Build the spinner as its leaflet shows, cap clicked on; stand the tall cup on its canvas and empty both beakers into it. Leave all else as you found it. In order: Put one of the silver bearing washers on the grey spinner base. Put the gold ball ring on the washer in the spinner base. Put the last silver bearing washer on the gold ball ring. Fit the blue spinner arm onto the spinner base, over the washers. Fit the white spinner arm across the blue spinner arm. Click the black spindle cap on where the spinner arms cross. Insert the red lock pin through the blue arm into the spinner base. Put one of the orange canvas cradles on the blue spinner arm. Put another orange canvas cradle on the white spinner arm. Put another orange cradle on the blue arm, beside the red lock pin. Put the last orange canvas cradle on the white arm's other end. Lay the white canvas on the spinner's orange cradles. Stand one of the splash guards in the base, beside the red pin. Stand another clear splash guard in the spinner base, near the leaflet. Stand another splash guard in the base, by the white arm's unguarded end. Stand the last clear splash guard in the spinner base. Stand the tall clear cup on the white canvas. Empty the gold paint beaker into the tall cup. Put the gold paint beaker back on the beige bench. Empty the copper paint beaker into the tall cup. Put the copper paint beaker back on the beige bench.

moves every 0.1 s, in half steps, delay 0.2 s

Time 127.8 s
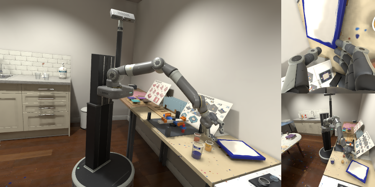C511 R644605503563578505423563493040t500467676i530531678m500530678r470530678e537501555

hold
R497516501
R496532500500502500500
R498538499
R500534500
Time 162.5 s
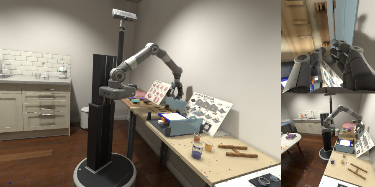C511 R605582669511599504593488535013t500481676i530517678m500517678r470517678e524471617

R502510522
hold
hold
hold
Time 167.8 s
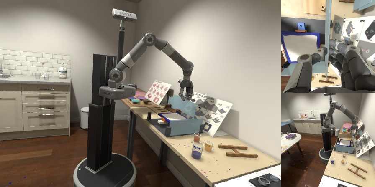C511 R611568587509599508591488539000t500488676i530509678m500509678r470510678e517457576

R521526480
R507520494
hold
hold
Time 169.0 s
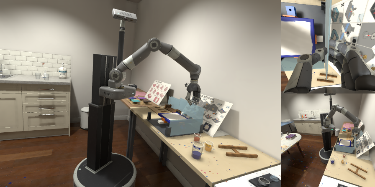C511 R619573579510599508592488538000t500488676i530509678m500509678r470510678e523462573

hold
hold
R500500500
R501502498498502499500
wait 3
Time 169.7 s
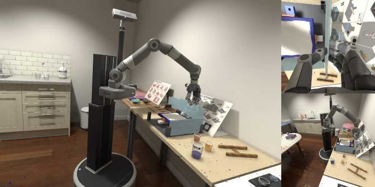C511 R620573579510599507592488538000t500488676i530509678m500509678r470510678e523462573

hold
R500506500
R500512500501500498500
R501512496
R501508492
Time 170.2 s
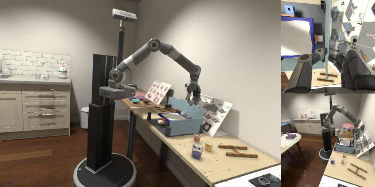C511 R620575579511599508592487538000t500488676i530509678m500509678r470510678e524463573

R501508492
R502512494498500499500
R501514498
R499514502498500499500
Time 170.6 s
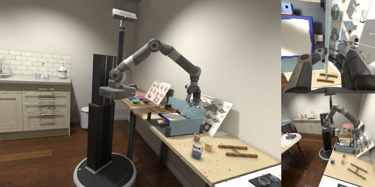C511 R620577578511599507592487538000t500488676i530509678m500509678r470510678e524464572

R498508499498500499500
R498502499
hold
hold
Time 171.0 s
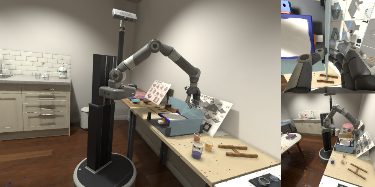C511 R620579578511599506592487538000t500488676i530509678m500509678r470510678e525464573

R499516504496500499500m500487494r500489495
R497536507494498498500
R498548506
R499550502
R497542501
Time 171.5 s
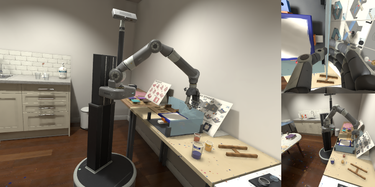C511 R620584579512599504591488539000t500488676i530509678m500509678r470509678e527466574

R499526502500500500500
R499510502
R500502500t500516493i500492497m500490496r500492497
Rt500505498i500497499m500497499r500497499
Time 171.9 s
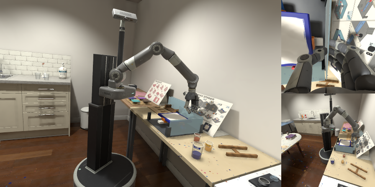C511 R620592579512599504591488539000t500488676i530509678m500509678r470509678e529469574

Rt500499500i500501500m500501500r500501500
Rt500498500i500502500m500502500r500502500
Rt500497500i500503500m500503500r500503500
Rt500496500i500504500m500504500r500504500
Rt500494500i500506500m500507500r500505500
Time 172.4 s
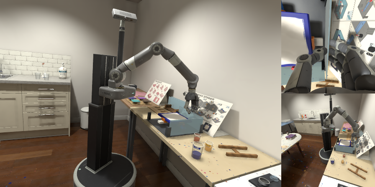C511 R620592579512599504591488539004t500485676i530512678m500512679r470512678e529469574

Rt500496500m500505500
Rt500498500
hold
hold
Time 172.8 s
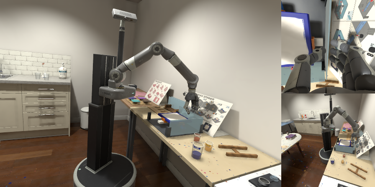C511 R620593579512599504591488539013t500481676i530517678m500517679r470516678e529469574

hold
hold
R500474500
R499448504
R489436528e473466524
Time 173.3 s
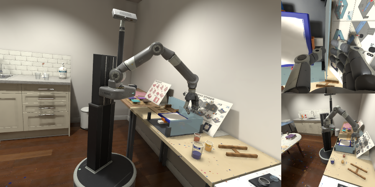C511 R620592579511599504591488539013t500481676i530517678m500517679r470517678e529468574

R478442560
R470466591499498502500
R464488611
R467500620500498500500
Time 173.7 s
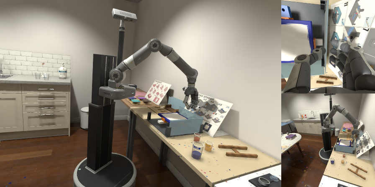C511 R617579588512599504591487539013t500481676i530517678m500517679r470517678e522461581

R473500623500498500500
R476500624
R485500623502496501500
R493500626
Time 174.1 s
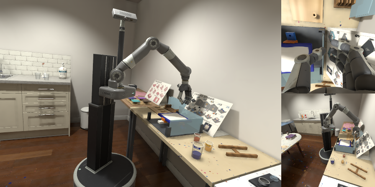C511 R609579614511599504591488540013t500481676i530517678m500517679r470517678e520459592

R498500624500498500500
R506500625500498500500
R510500625
R516500623501498498500
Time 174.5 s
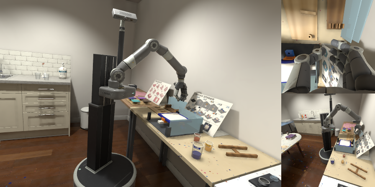C511 R608579642511599504590488542013t500481676i530517678m500517679r470517678e522463605

R517500623501496498500
R520502618
R521506603
R514520568503498499500
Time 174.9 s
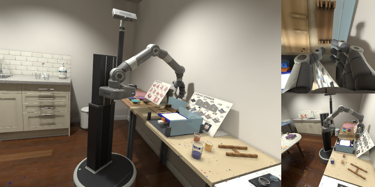C511 R612579673511599505589488544013t500481676i530517678m500517679r470517678e527475619

R504530532
R501522507
hold
hold
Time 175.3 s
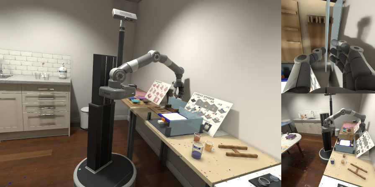C511 R614584682511599505589488544013t500481676i530517678m500517679r470517678e529483625

hold
hold
hold
R498512499
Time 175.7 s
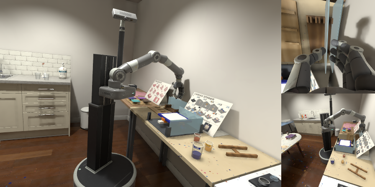C511 R614584682511599506589488544013t500481676i530517678m500517679r470517678e529483625

R499524497
R499528497
R500520500
R498516499
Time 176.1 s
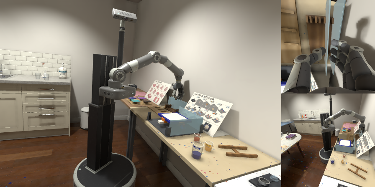C511 R614588682511599506589488544013t500481676i530517678m500517679r470517678e530484625

R498516499
R501512498
hold
hold
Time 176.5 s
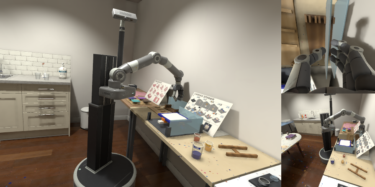C511 R614591682511599506589488544013t500481676i530517678m500517679r470517678e531486626

Rt500505500i500495500m500495500r500496500
Rt500506500i500494500m500494500r500495500
Rm500494500r500495500
Rt500506500i500494500m500493500r500495500
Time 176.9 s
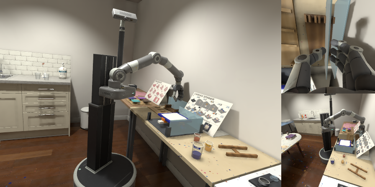C511 R614591682511599506589488544007t500483676i530514679m500514679r470514678e531486625

Rt500506500i500494500r500495500
Rt500501499m500498499r500495500
Rt500508496i500496498m500495497r500497498
Rt500517491i500492495m500491495r500493496
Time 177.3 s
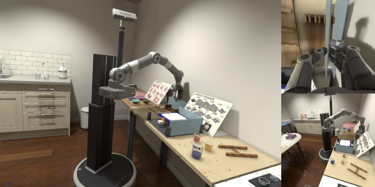C511 R614591682511599506589487544001t500486677i530510679m500510679r470510679e531486625

Rt500524488i500490494m500488495r500491495
Rt500522489m500489495
Ri500489495
Rm500488495r500490496
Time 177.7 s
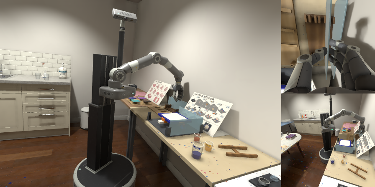C511 R614592682511599506589488544000t500488676i530509678m500509678r470509678e531486625

hold
hold
hold
R498474499
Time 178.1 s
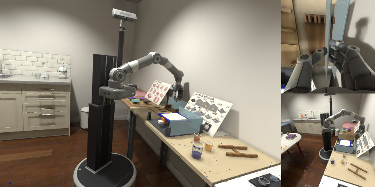C511 R614592682511599506589488544000t500488676i530509678m500509678r470509678e531486626

R498448499
R500432500
R498426499499500502500
R499412497
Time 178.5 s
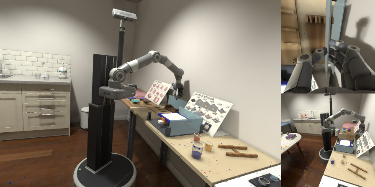C511 R613581682511599506589487544000t500488676i530509678m500509678r470509678e529482625

R493398491
R473410461
R453434429
R442464408
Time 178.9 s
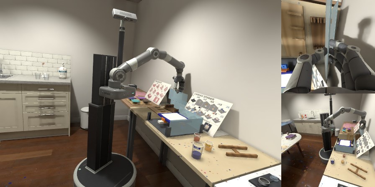C511 R611563678511599506589488545000t500488676i530509678m500509678r470509678e523472621

R436488401499502502500
R432500400
R433500398499502502500
R434498396
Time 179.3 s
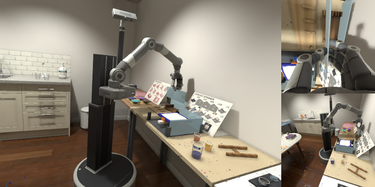C511 R596559655511599506589487544000t500488676i530509678m500509678r470509678e511454607

R436498397501502503500
R436498397
R438498396
R438498396499502502500
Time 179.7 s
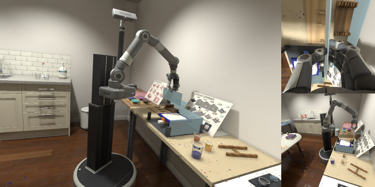C511 R584559635511599507590487543000t500488676i530509678m500509678r470509678e496443595

R441500395
R444500393499502504500
R446498392
R447498390499502502500
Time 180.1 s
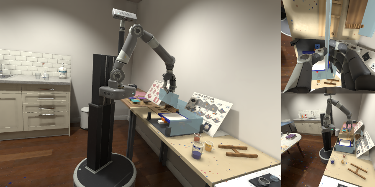C511 R569559608510599506590488542000t500488676i530509678m500509678r470509678e482437587

R449498391
R451498390501502503500
R454500389
R457500388499502502500
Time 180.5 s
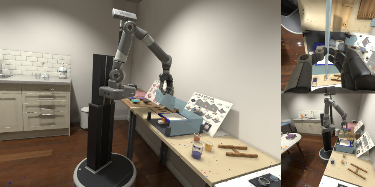C511 R558559584510599507591488540000t500488676i530509678m500509678r470509678e471435583

R457500388
R459500387499502502500
R461508392
R470532413499502502500
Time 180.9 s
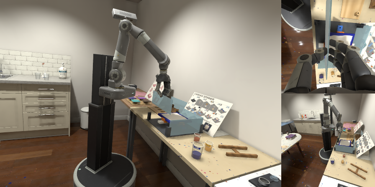C511 R550559563510599508591488539000t500488676i530509678m500509678r470509678e466434581

R481554441
R491556468
R497546490
R498526499
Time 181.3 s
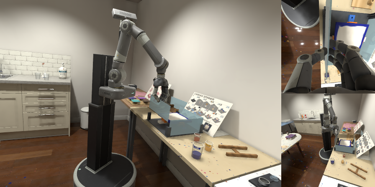C511 R545569548509599508591488539000t500488676i530509678m500509678r470509678e472435577

hold
hold
hold
hold
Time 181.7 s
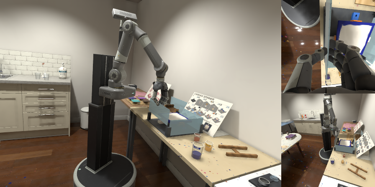C511 R545572548509599507592489539000t500488676i530509678m500509678r470509678e475436576

R503502497
R506504496500502500500
hold
R501500498
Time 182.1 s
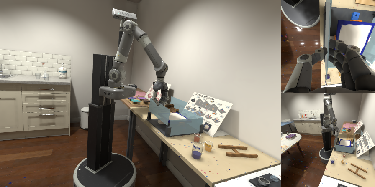C511 R546573548509599507592489538000t500488676i530509678m500509678r470509678e476436575

hold
hold
hold
R500506500
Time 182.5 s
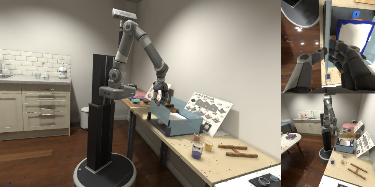C511 R546573547509599507592489538000t500488676i530509678m500509678r470509678e476436575

R500514500
R501514496m500489495r500489495
R502510494
R502508494498498499500
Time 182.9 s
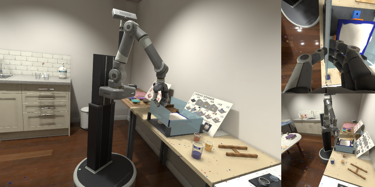C511 R546576547509599507592489538000t500488676i530509678m500509678r470509678e478437574

R502510494
R501514498498500499500
R500516500
R500510500498500499500
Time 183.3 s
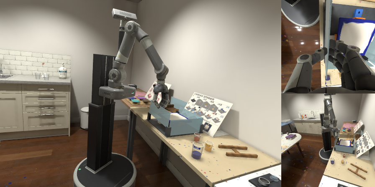C511 R547578546509599506592489538000t500488676i530509678m500509678r470509678e480437573

hold
hold
R497516501496500499500
R496536505495500496500e523506503
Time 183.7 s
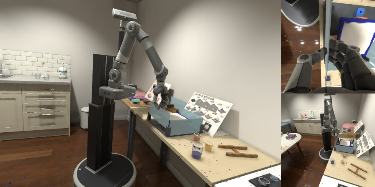C511 R547579546510599506592489539000t500488676i530509678m500509678r470509678e481438573

R499548504
R500550500
R499540497
R498524499
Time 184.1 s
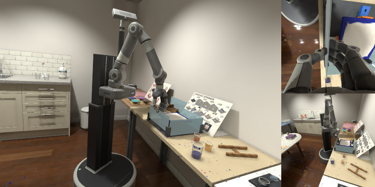C511 R546590547511599504591488539000t500488676i530509678m500509678r470509678e488440572

R500510500
R501504498t500516492i500493497m500492497r500492496
Rt500506498i500497499m500497499r500497499
Rt500499500i500501500m500501500r500501500
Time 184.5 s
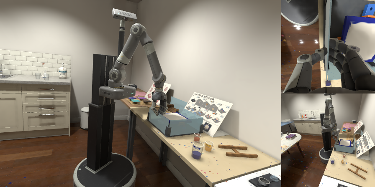C511 R546592547511599504591488539000t500487676i530510678m500510678r470510678e491441571

Rt500498500i500502500m500502500r500502500
Rt500497500i500503500m500503500r500503500
Rt500496500i500504500m500504500r500504500
Rt500494500i500505500m500506500r500505500
Rt500496500
Rt500498500i500503500m500503500
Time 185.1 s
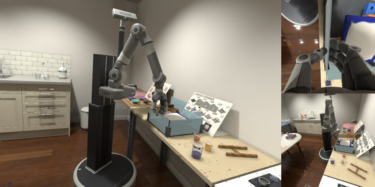C511 R546593547511599504591488539006t500484676i530513678m500513678r470514678e491441570

hold
hold
hold
R500476500
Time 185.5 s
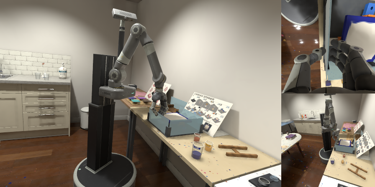C511 R546593547511599504591488539013t500481676i530517678m500517678r470517678e491441570

R500452500
R497446501
R498456499
R501476498
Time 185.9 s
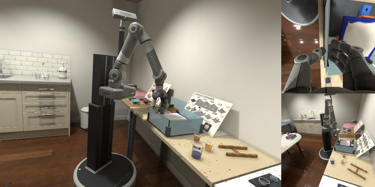C511 R546584547512599504591488539013t500481676i530517678m500517678r470517678e484438573

hold
hold
hold
R500498500
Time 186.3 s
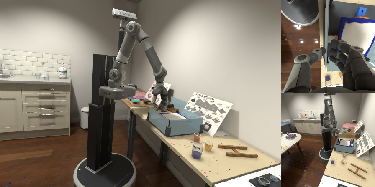C511 R546581547511599504591488539013t500481676i530517678m500517678r470517678e482437574

B504500500
B516500500
R503502499 B531500500
B543500500
B551500500
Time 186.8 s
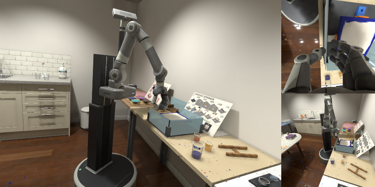C511 R549581545512599504591488539013t500481676i530517678m500517678r470517678e487437571

B553500500
B548500500
B538500500
B525500500
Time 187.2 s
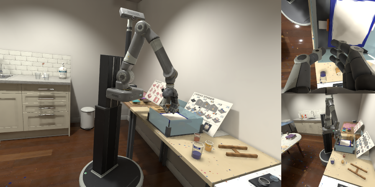C511 R569581533511599504591488539013t500481676i530517678m500517678r470517678e506437559

hold
hold
hold
hold
